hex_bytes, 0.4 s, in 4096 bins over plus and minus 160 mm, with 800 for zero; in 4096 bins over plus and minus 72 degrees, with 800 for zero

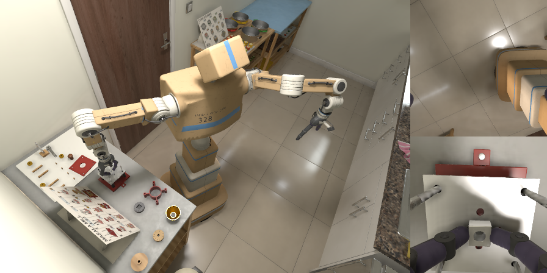R -415 1213 629, 0 100 0, 57 0 82, 18, tips 0 -17 143, 0 18 144. L 648 902 751, 0 100 0, -87 0 -50, 126, tips 0 75 146, 0 -74 147. Base. Camera 1305, 8 79 60, 99 -10 0

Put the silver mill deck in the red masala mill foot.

7B47ED6518008008005D0800631836800A36857800800800800800800000800800800800800800800800800
